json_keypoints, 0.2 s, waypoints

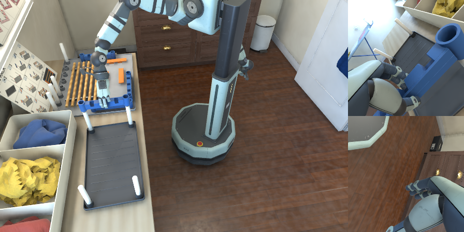R -97 -347 558, -15 -52 -84, 96 12 -25, 81, tips 13 -10 103, 18 89 104, 3 90 105, -11 90 102. L 158 749 1009, 1 -1 -100, 72 -69 1, 18, tips 12 -24 104, 20 -55 105, 5 -55 105, -8 -36 47. Base. Camera -598 1261 1854, 39 -55 -74, -82 -57 0
{"right": {"points": [-79.2, -284.1, 658.4, -145.5, -352.9, 570.2, -48.9, -340.4, 545.1], "thumb": [12.5, -10.4, 103.3], "index": [17.7, 89.0, 104.3], "middle": [3.3, 89.6, 105.3], "ring": [-10.5, 89.9, 102.2]}, "left": {"points": [157.4, 750.3, 1128.7, 172.0, 736.0, 1008.9, 144.6, 762.4, 1008.5], "thumb": [12.4, -24.0, 104.1], "index": [20.0, -54.6, 105.1], "middle": [4.8, -54.8, 104.7], "ring": [-8.4, -35.9, 46.6]}, "base": [0.0, 0.0, 0.000]}

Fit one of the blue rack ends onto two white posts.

{"right": {"points": [-78.9, -283.9, 658.5, -145.4, -352.7, 570.3, -48.8, -340.2, 545.2]}, "left": {"points": [157.7, 750.9, 1109.6, 166.9, 741.4, 989.8, 150.2, 757.3, 989.5], "thumb": [16.3, -52.9, 91.9], "index": [17.7, -38.7, 99.2], "middle": [5.0, -41.1, 98.7], "ring": [-8.4, -36.0, 46.5]}}
